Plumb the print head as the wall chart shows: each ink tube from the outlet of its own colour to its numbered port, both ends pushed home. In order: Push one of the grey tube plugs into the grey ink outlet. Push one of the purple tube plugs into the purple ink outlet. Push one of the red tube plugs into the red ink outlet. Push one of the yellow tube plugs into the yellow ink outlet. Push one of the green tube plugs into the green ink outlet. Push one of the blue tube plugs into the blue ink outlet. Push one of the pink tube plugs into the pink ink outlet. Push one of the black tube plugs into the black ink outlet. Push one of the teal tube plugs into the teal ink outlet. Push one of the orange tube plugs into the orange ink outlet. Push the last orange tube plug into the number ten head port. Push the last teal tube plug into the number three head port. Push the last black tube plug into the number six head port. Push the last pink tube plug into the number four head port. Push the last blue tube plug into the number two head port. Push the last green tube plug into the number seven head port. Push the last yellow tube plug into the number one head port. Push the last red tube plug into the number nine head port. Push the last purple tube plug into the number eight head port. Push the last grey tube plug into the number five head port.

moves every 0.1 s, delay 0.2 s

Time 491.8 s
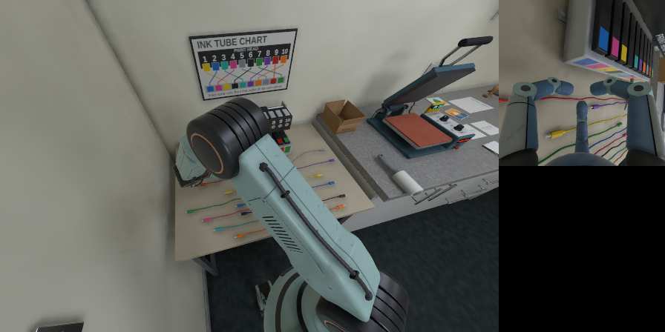C551 R474657373529568567593463497028t500478633i519511632m481511633e496545301 E486552

R511500501502482500500
R511500501502482500500
R511500501501481500500
R511500500501481500500
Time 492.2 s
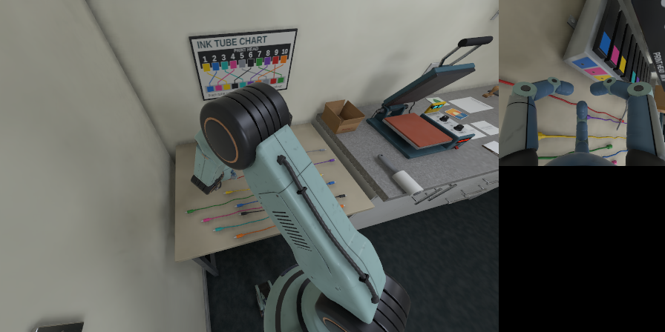C551 R479657374510566575590463521028t500478633i519511632m481511633e503540302 E486552

R511500501501481500500
R511501501500481500500
R511500501500481500500
R511500500500481500500
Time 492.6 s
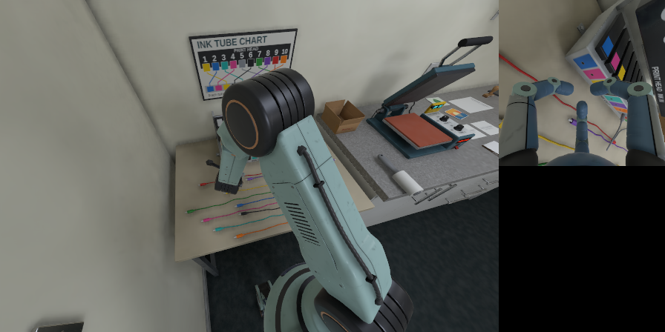C551 R483657374489565575581462545028t500478633i519511632m481511633e511536305 E486552

R511501500500481500500
R511500501500481500500
R511500501499481500500
R512501500499481500500
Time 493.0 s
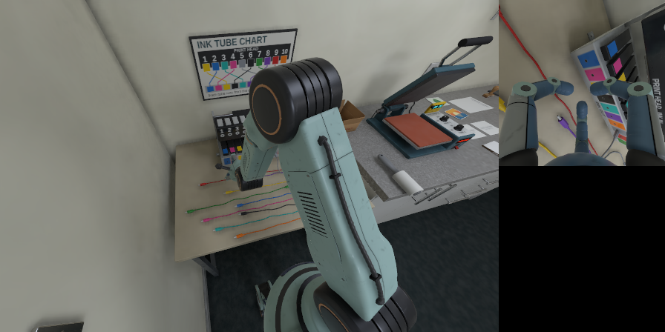C551 R487657374468565569565462566028t500478633i519511632m481511633e521535309 E486552

R511501500499481500500
R511500501498480499500
R511500501498480499500
R512501500499481499500
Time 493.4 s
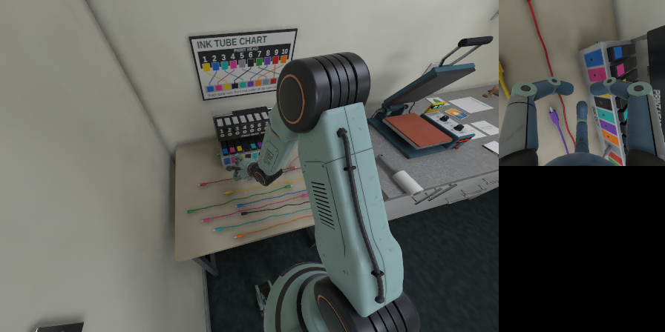C551 R492658374449567554540463584028t500478633i519511632m481511633e531534313 E486552

R511501500499481499500
R510500500498481498500
R511501500498481497500
R511501500499481498500
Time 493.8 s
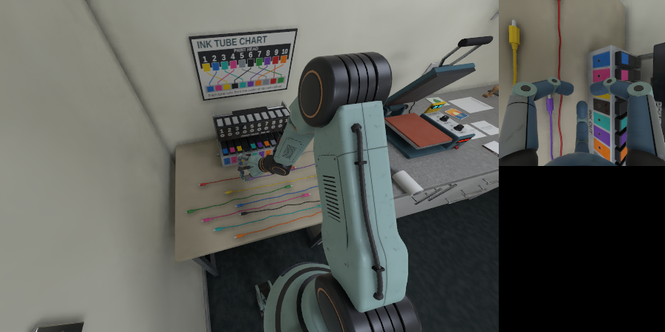C551 R496658373439569539517464592028t500478633i519511632m481511633e540535316 E486552

R511501500499481498500
R511502500498481497500
R511502500499481496500
R511503500499482497500
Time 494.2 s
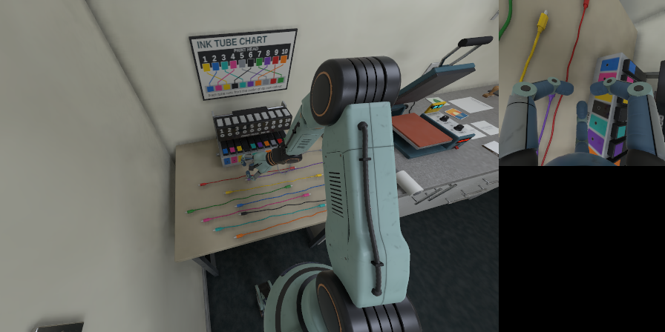C551 R501658373433572519489465593028t500478633i519511632m481511633e545538320 E486552

R511504499499482497500
R511504499500481496500
R510505499500482496500
R508506500500484497500
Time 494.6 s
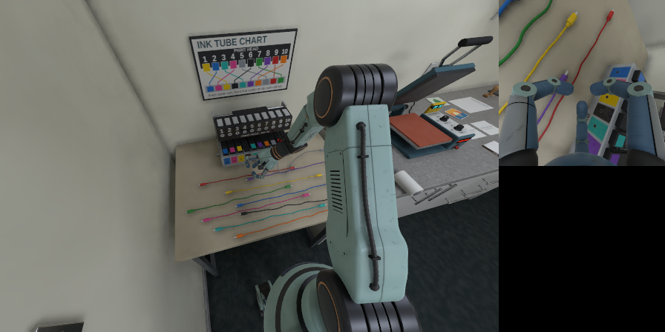C551 R506660372434575500462467586028t500478633i519511632m481511633e548542323 E486552

R507508500500486497500
R506509499500490498500
R504506499500494499500
hold
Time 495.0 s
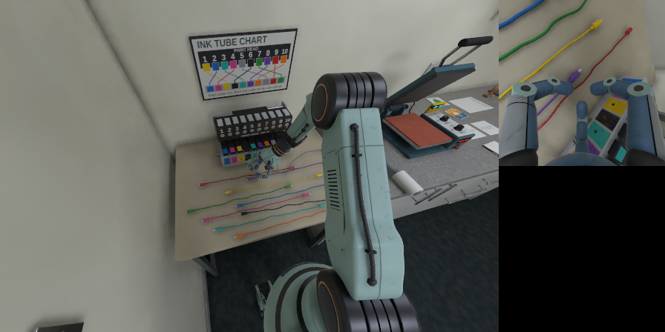C551 R509663371439578487444469576028t500478633i519511632m481511633e548547327 E486552

hold
hold
hold
R499505500500498499500
R499510499500496499500
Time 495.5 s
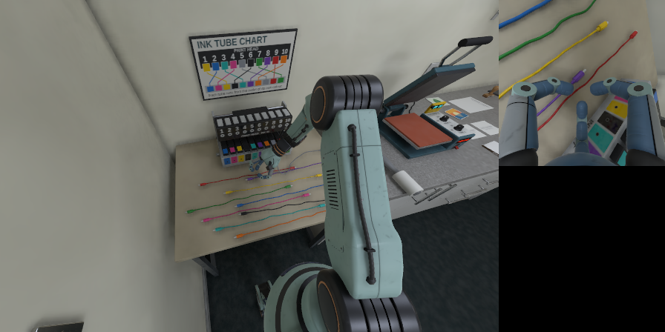C551 R509664371439578486442469575028t500478633i519511632m481511633e548547327 E486552

R499508499
R500503500
hold
hold
